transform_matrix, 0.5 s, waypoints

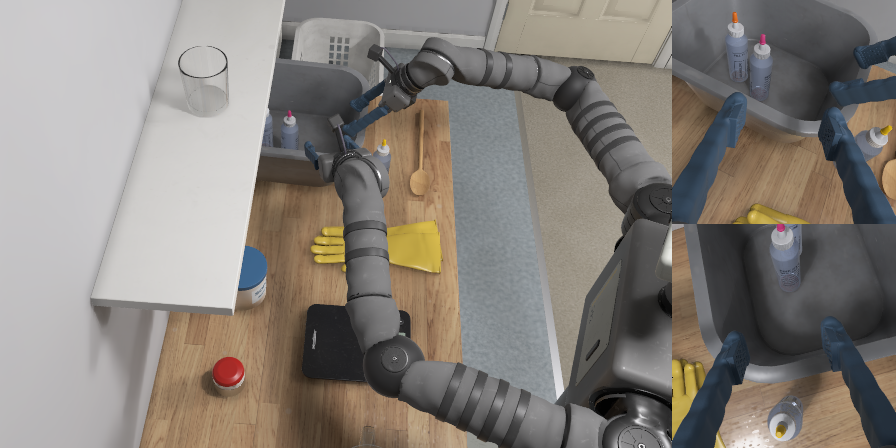R 682 -371 198, 62 9 -78, 15 -99 0, 66. L 693 -231 231, 50 -68 -53, -81 -59 0, 66. Camera 367 724 1317, 18 -57 -80, -93 -36 5
right matrix: 0.772 0.151 0.617 0.682 0.119 -0.989 0.093 -0.371 0.624 0.001 -0.782 0.198; gripper: 0.066
left matrix: 0.316 -0.807 0.498 0.693 -0.428 -0.590 -0.685 -0.231 0.847 0.003 -0.532 0.231; gripper: 0.066

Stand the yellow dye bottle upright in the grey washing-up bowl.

right matrix: 0.925 0.119 0.360 0.597 0.111 -0.993 0.044 -0.367 0.362 -0.001 -0.932 0.179
left matrix: 0.307 -0.808 0.503 0.713 -0.416 -0.589 -0.693 -0.224 0.856 0.003 -0.517 0.253
